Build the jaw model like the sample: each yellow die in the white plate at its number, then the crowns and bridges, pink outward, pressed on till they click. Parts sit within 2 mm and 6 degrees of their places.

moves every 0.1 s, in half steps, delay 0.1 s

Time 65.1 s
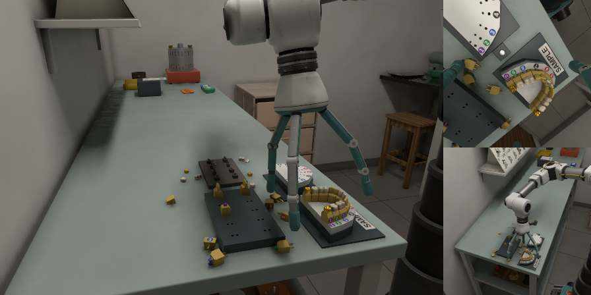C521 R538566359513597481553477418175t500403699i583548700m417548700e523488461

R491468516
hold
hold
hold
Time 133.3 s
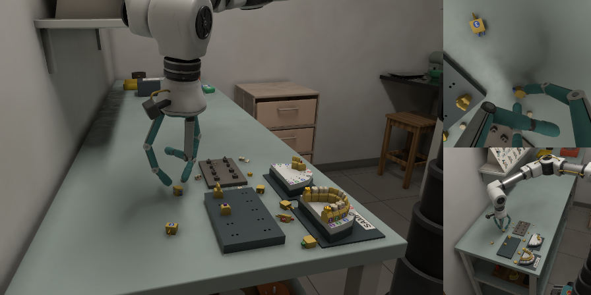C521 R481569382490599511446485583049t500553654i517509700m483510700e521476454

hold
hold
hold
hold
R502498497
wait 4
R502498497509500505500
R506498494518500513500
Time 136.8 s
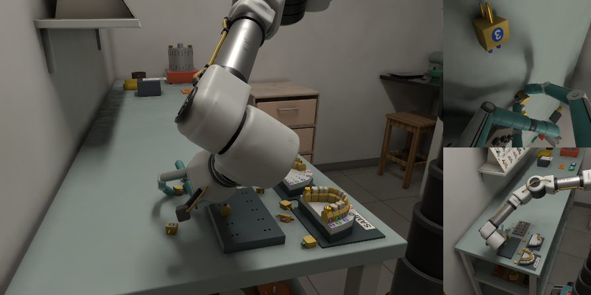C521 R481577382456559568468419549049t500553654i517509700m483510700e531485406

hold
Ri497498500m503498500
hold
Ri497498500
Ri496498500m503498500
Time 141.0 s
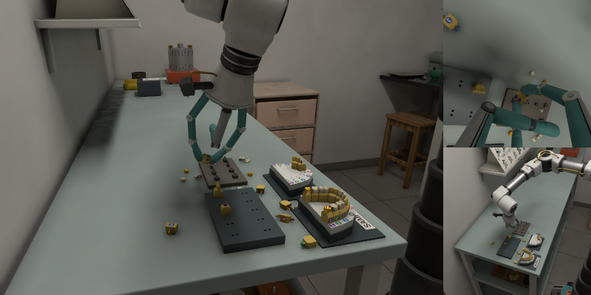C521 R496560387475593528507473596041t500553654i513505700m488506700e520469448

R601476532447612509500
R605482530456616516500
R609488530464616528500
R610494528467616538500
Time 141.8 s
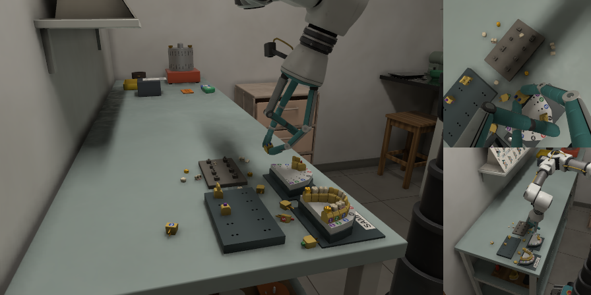C521 R526557396462592509588534532041t500553654i513505700m488506700e524475472

R563512515457554540500e492510461
R544514511465538529500e493494459
R528510507478522518500e493492475
Re497494489
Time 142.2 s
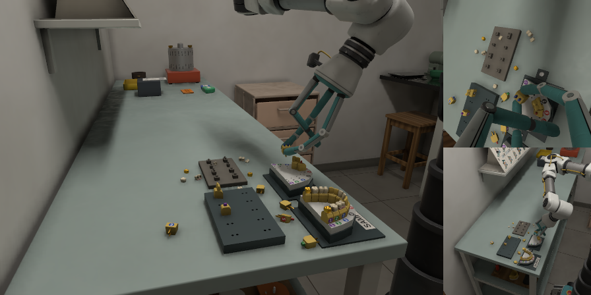C521 R535559398444583503583556497041t500553654i513505700m488506700e523479466

hold
hold
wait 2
R501498498500502500500e499490502
R499500497e499486497
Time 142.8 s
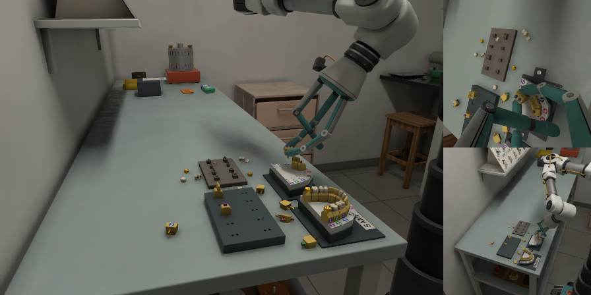C521 R536559399442582502581557492041t500553654i513505700m488506700e522478463

R499506497e498480492
R501512498500502500500e497478489
R503518499e497482489
R503520499e498484487
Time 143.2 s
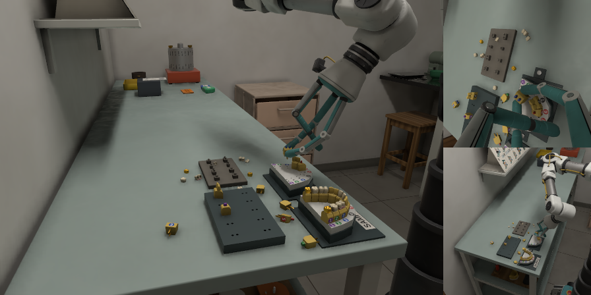C521 R535560399442582502581558491041t500553654i513505700m488506700e522476462

R504518498e497486489
R504516498e498484487
R504512498e499488490
R504510498
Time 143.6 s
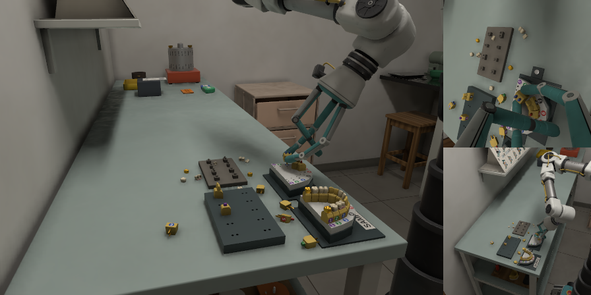C521 R535563399442582502581558491041t500553654i513505700m488506700e521474459

R504510498
R503510499
R503508499
hold
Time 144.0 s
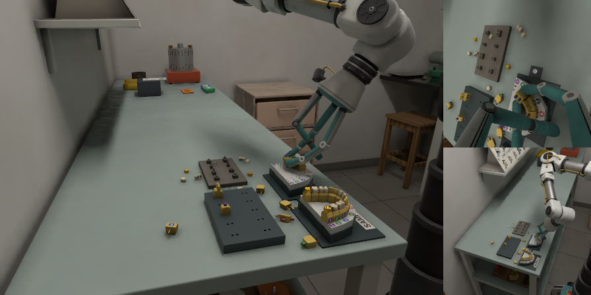C521 R536565399443582502581557491041t500553654i513505700m488506700e521474457

R503502499
hold
hold
hold
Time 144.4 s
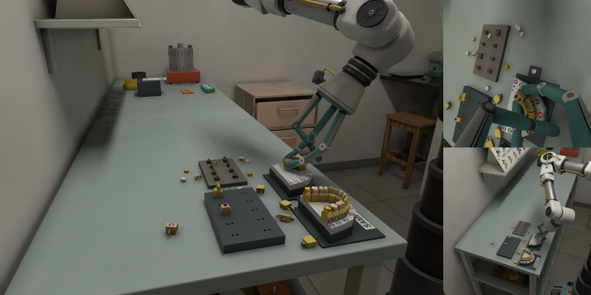C521 R536566399443582502581557491041t500553654i513505700m488506700e521474457

Ri503502500m497502500
hold
Ri502501499m498501499
Ri503502500m497502500
Ri502502500
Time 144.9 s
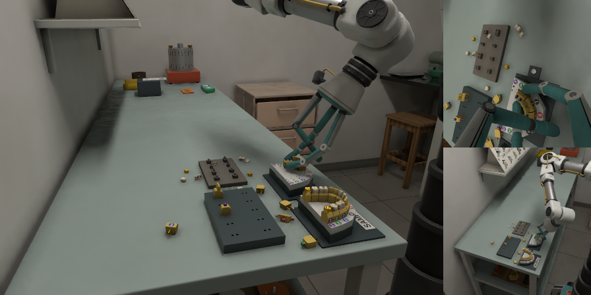C521 R536566399443582502581557491045t500553654i515507700m486508700e521474457

hold
Ri500502500m499501500
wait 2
R502494497
R502488497
R502480497
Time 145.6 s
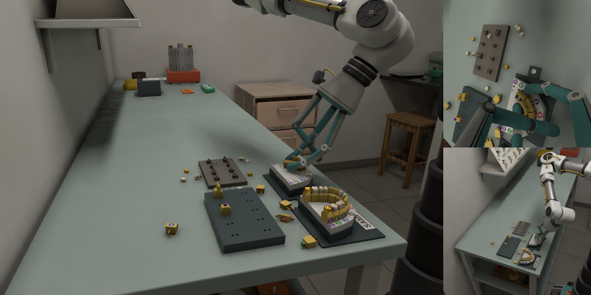C521 R536566399443582502581557491049t500553654i517510700m483510700e521474457

R503476499
R503470499
R502468497502500497500
R498466483505498480500
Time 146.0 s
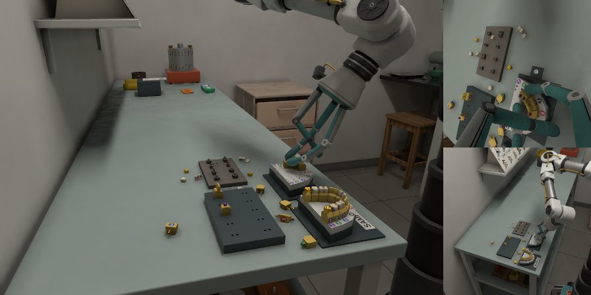C521 R536563399442582502581557491049t500553654i517510700m483510700e521472458

R491468463508494458500
R482472435508488433500e510460559
R477476404508482417500
R471482369505474415500
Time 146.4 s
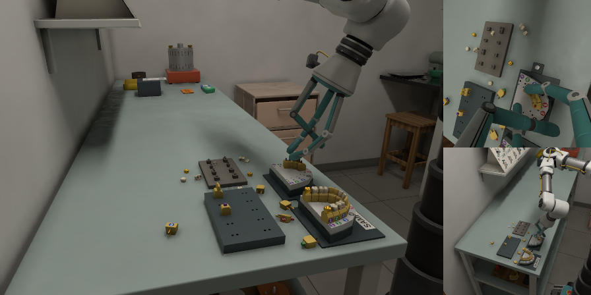C521 R536559395457590505590543495049t500553654i517510700m483510700e521467463

R471490341502468423500
R473502326503464430500
R476514325506464437500
R477522346509468436500
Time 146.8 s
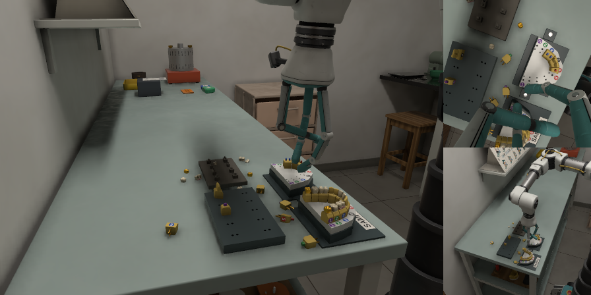C521 R534558374497600506599502510049t500553654i517510700m483510700e521470455

R478530373512474435500
R481532397513480434500
R484536419511486437500
R487538438509490440500e553564351
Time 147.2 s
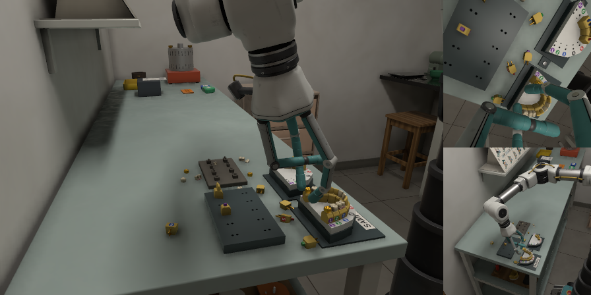C521 R532562353530594515591467523049t500553654i517510700m483510700e522481430

R489540450506492448500e564554355
R491542463505496459500
R494538474502498471500
R497526485
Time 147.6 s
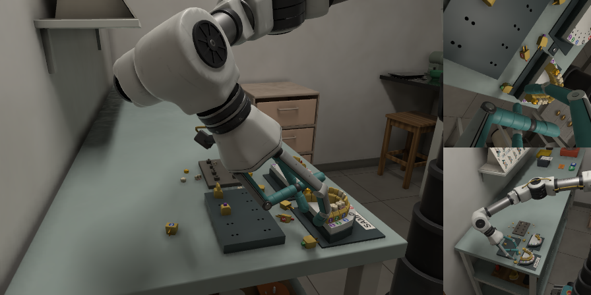C521 R532568345556580521576440525049t500553654i517510700m483510700e531491407

R501514494501500494500
hold
hold
hold
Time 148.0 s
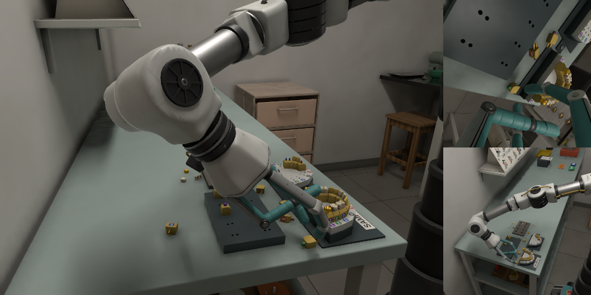C521 R532571343562575522571434525049t500553654i517510700m483510700e537494399

R502498501
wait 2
R503510502
R503520502
R505528503
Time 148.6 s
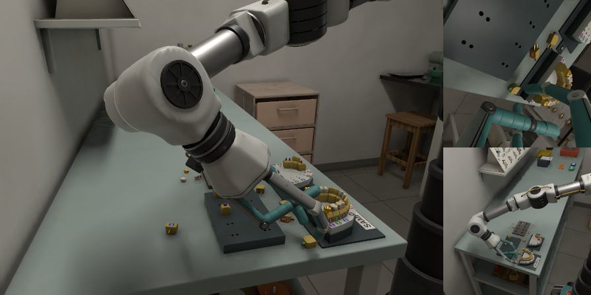C521 R532572343562576522571435525049t500553654i517510700m483510700e537494398

R503528502
R504522500
R504516500
R503508499
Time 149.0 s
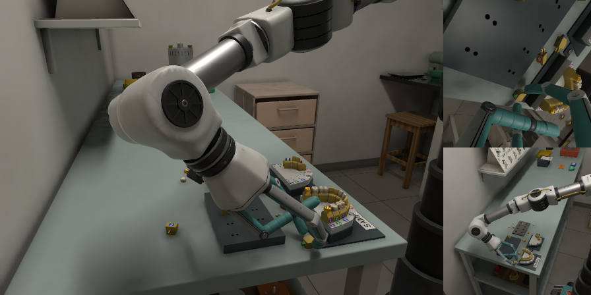C521 R532576343562575522571434525049t500553654i517510700m483510700e539497397

R503504499
hold
hold
hold
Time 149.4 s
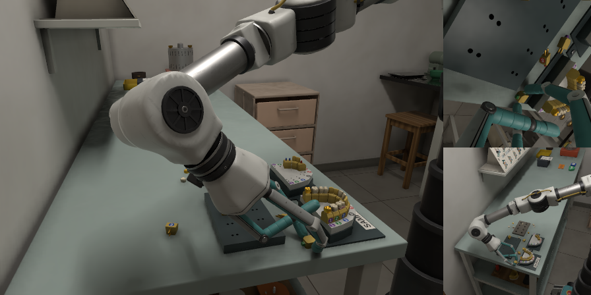C521 R532577343562576522571435525049t500553654i517510700m483510700e540498395

R503498502
hold
Ri497498500m503498500
hold
Ri497498500m503498500
Ri496498500m503498500
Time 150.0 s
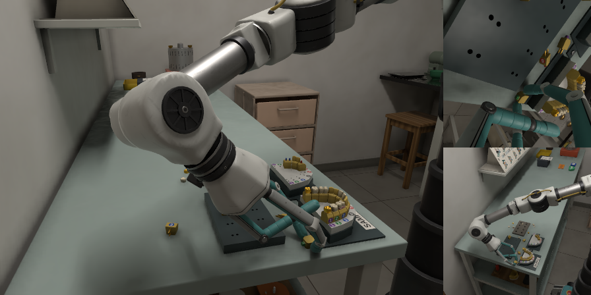C521 R532577343562576522571435525046t500553654i515509700m485509700e540498396

Ri496498500m503498500
Ri496497499m503498500
Ri496496499m503497500
Ri495496498m504497499
Ri495496498m505496498
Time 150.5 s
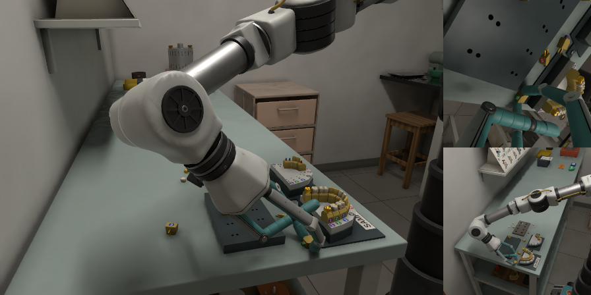C521 R532577343562576522571434525043t500553654i513507700m487508701e540498396

Ri495496498
hold
Ri496497499m504498499
hold
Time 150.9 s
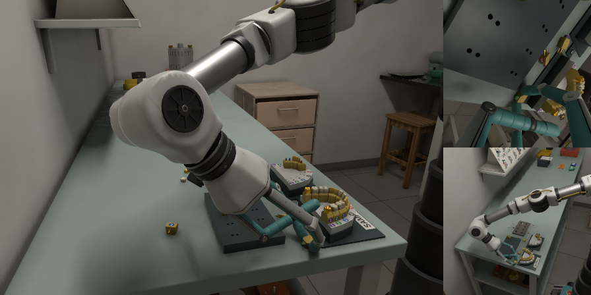C521 R532577343562576522571434525042t500553654i512506700m487507700e540498396

hold
Rm503498499
hold
R504498500
R504496500i497498499
R503492502
R503488502m504499499
R502484501
R503478499m503500499
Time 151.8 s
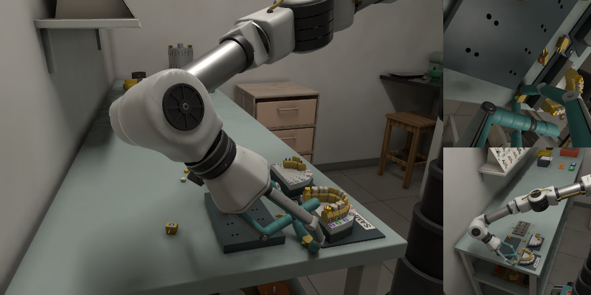C521 R532576343562576522571435525042t500553654i512505700m487506700e539497397

R504472500
R504468500
R503472502
hold
